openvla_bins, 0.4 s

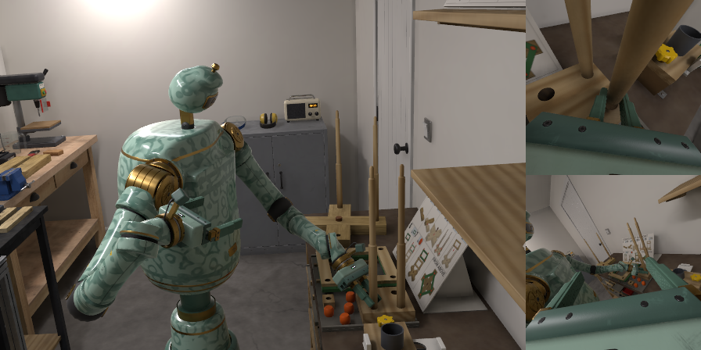R -100 83 1188, 65 -20 73, 74 37 -56, 110. L 322 365 1579, 58 70 -42, -75 26 -61, 23. Base. Camera 911, -7 -95 -30

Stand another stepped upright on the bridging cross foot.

128 128 128 128 128 128 255 126 103 121 128 128 128 3 128 128 128
